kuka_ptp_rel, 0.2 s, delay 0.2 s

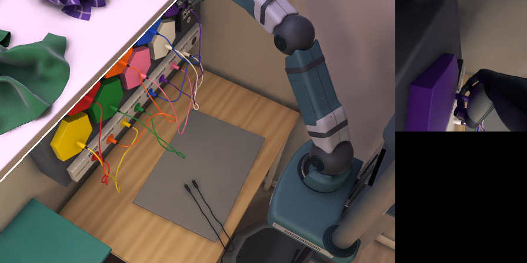R joints 24 36 63 57 94, 709 -255 574, 58 40 -71, -14 -81 -57, 0, tips 15 36 106, 19 56 108, 7 45 63. Torso joints 836. Base. Camera 95 682 1493, 27 -48 -83, -86 -51 1

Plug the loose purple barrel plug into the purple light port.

PTP_REL {A1 -0.07, A2 -0.25, A3 0.59, A4 -1.21, A5 1.27}
